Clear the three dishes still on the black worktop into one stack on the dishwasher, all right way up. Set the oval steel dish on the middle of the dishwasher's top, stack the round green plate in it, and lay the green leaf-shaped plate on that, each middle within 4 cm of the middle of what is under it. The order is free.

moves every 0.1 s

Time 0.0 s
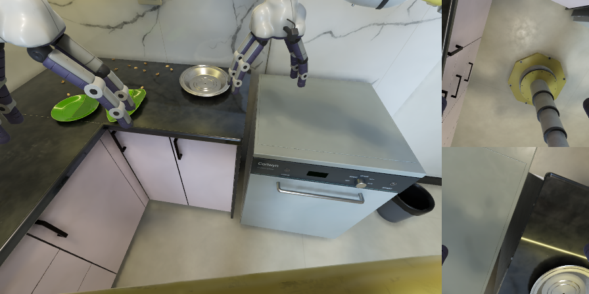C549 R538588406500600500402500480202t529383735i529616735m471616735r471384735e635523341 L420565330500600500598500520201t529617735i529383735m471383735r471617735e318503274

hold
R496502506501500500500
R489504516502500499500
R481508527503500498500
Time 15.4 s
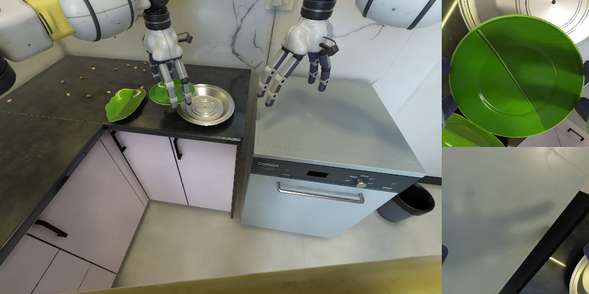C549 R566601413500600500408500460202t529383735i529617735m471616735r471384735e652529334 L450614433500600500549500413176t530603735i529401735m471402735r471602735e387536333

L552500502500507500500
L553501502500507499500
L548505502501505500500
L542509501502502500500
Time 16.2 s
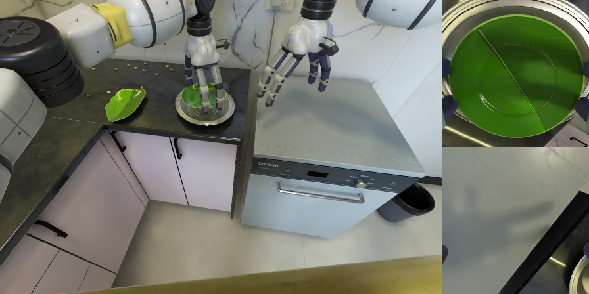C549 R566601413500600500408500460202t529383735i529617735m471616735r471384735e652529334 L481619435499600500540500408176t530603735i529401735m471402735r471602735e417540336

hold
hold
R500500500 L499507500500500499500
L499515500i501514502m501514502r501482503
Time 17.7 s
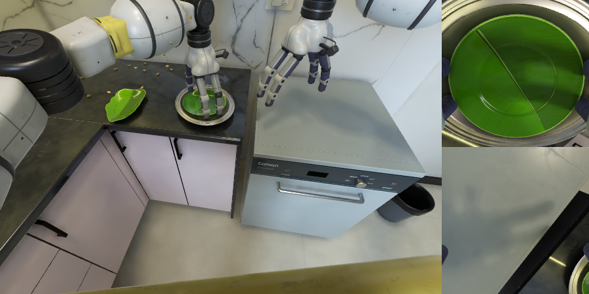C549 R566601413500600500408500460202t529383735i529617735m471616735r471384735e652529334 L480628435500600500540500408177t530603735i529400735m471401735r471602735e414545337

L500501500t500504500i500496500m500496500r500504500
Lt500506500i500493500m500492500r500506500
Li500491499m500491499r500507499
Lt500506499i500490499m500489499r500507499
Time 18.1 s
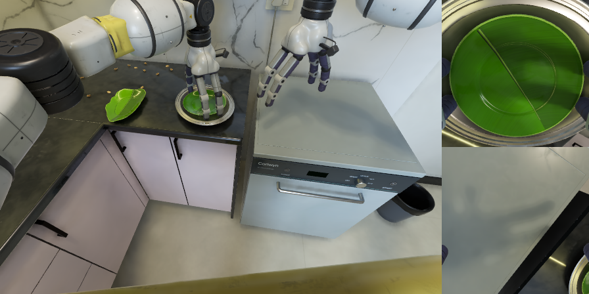C548 R566601413500600500408500460202t529383735i529617735m471616735r471384735e652529334 L481628435500600500540500408181t530605736i529398736m471399736r471604736e414545337

Li500490498m500489498r500508499
Lt500506498i500490498m500488497r500508498
Li500490497m500488497r500509498
L499499501t499505498i500490497m500487496r500510497
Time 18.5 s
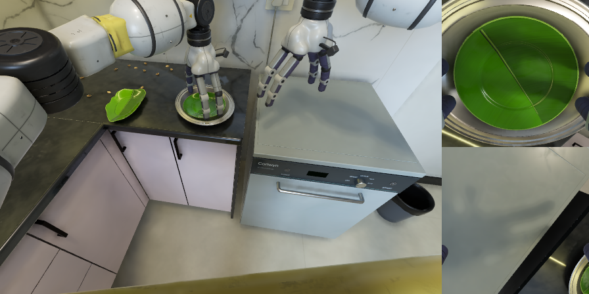C548 R566601413500600500408500460202t529383735i529617735m471616735r471384735e652529334 L481627435500600500540500408186t530607735i529395736m471396736r471605736e414544337

L499488501i500489497r500510497
L496475500500499500500t499500500i500494498m500490496r500507497
L492464500500497500500t500497501i500503500m500503500r500497500
L479468501500493500500i500506501m500507502r500494501
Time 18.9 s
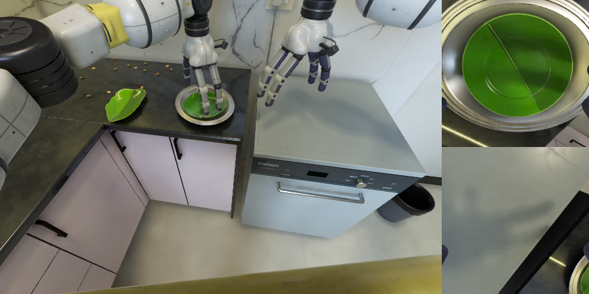C549 R566601413500600500408500460202t529383735i529617735m471616735r471384735e652529334 L479617435500600501542501409197t529610734i529387733m471385732r471614733e413539336

L462482502499488500500i500505501m500507502r500494501
L449495503499485500500t501499500i500503501r500496501
L446499503499484499500e460494496
L447499502499483499500
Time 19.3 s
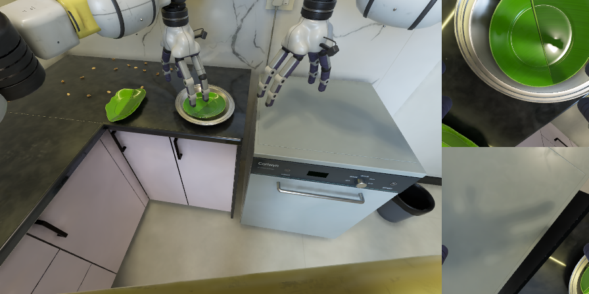C549 R566601413500600500408500460202t529383735i529617735m471616735r471384735e653529334 L459612436500600501561501421190t530608734i529392734m471392734r471608734e398535335

L448498502499484500500
L447499502499484500500
L447499502499483500500
L447499502499484500500
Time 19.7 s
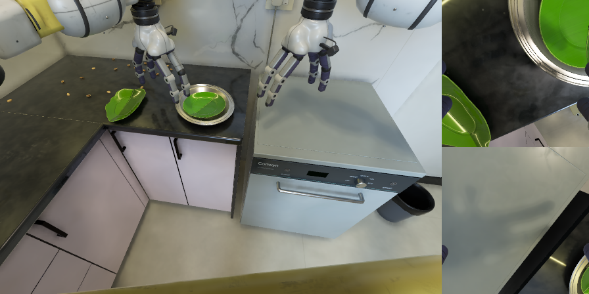C549 R566601413500600500408500460202t529383735i529617735m471616735r471384735e653529334 L436612437500600501580500440189t530608734i529392734m471392734r471607734e381534331

L449499503499485500500
L449499503500484501500
L447499502500483501500
L448499502500484501500
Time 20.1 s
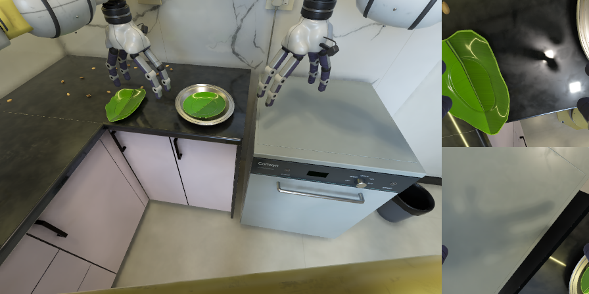C549 R566601413500600500408500460202t529383735i529617735m471616735r471384735e652529334 L413611437501600500592500461189t530608734i529392734m471392734r471607734e369535328

L448499503500484501500
L453505503500485500500
L462515502500488500500
L475522501500493501500
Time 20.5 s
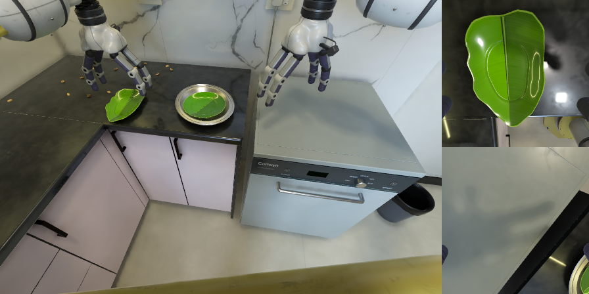C549 R566601413500600500408500460202t529383735i529617735m471616735r471384735e652529334 L392614439501600500599499484189t530608734i529392734m471392734r471607734e361537325

L490523500500497502500e495506499
L500516500
L502506500
hold
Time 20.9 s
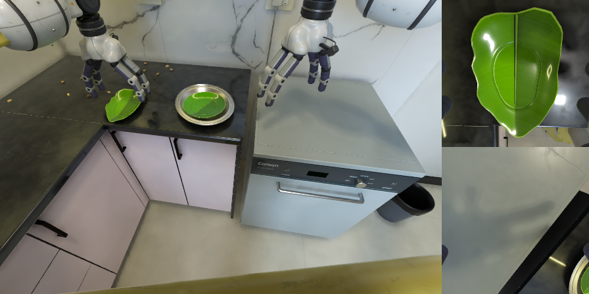C549 R566601413500600500408500460202t529383735i529617735m471616735r471384735e652529334 L390621438500600500599500486189t530608734i529392734m471392734r471607734e360539325

hold
hold
L501508499t500490500i500512500m500513500r500488500
L501516498
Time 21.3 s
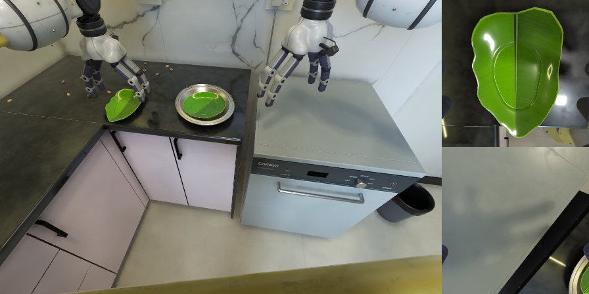C549 R566601413500600500408500460202t529383735i529617735m471616735r471384735e652529334 L390622438500600500599500486185t530605734i529395735m471395734r471605735e359540324

L501521499500499500500t500491500i500511500m500511500r500489500
L500519500t500494500m500504500
L500516499t500503501i500504501m500505501r500496501
L499513499t500502500i500501500m500501500r500499500
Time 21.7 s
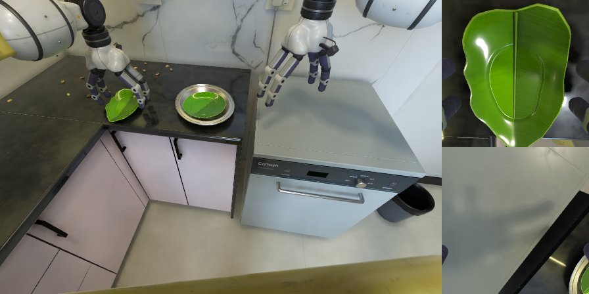C549 R566601413500600500408500460202t529383735i529617735m471616735r471384735e652529334 L390630438500600500599500487164t530596735i529406735m471406735r471594735e358543324

L500507500t500498500
Li500505500m500504500r500495500
Lt500499500i500500499m500499500r500501500
Lt500499500i500499500
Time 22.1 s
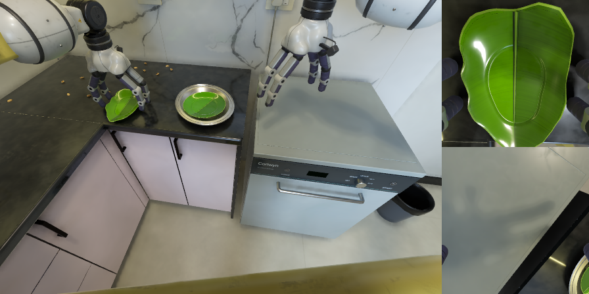C549 R566601413500600500408500460202t529383735i529617735m471616735r471384735e652529334 L390632438500600500599500487159t530595735i529409735m471409735r471591735e358544324

Lt500495500i500505500m500505500r500496500
Li500506500m500505500r500496500
Lt500495500i500505500r500496500
Lt500497500i500505500m500505500r500496500
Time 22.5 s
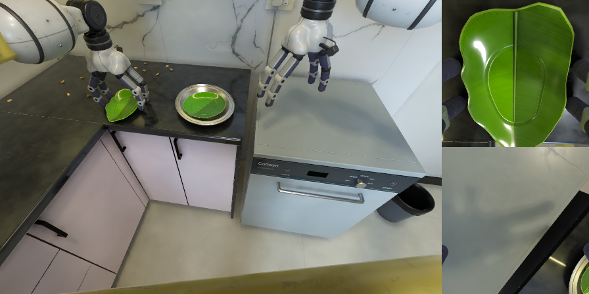C549 R566601413500600500408500460202t529383735i529617735m471616735r471384735e652529334 L390632438500600500599500487151t530590735i529413734m471412735r471589735e358544324

Li500505500r500496500
Lt500498500i500505500m500505500r500495500
Lt500496500i500505500m500505500r500495500
Lt500496500i500500501m500505500r500501500
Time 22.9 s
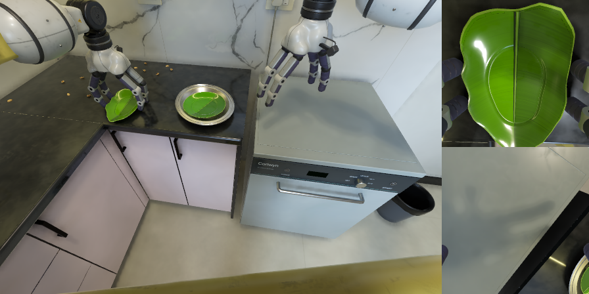C549 R566601413500600500408500460202t529383735i529617735m471616735r471384735e652529334 L390632438500600500599500487144t530587735i529417734m471417735r471585735e358544324

Lt500496500i500500501m500505500r500501500
Lt500496500m500501500
Lt499500500i500501500m500501500r500498500
Lt500498500i500505500m500506500r500493500
Lt500495500i500510500m500511500r500489501
Lt500492500i500512500m500513500r500488501
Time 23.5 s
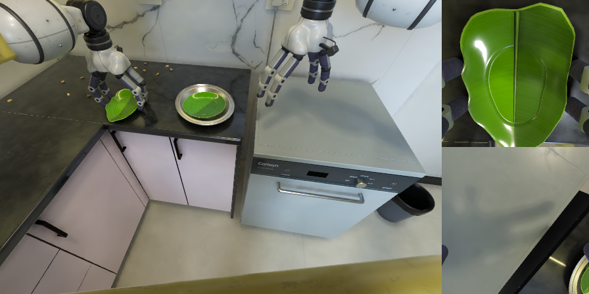C549 R566601413500600500408500460202t529383735i529617735m471616735r471384735e652529334 L390632438500600500599500487140t530583735i529418735m471420734r471585734e358544324

hold
hold
L500498500i500510501
L500489500
L500479500
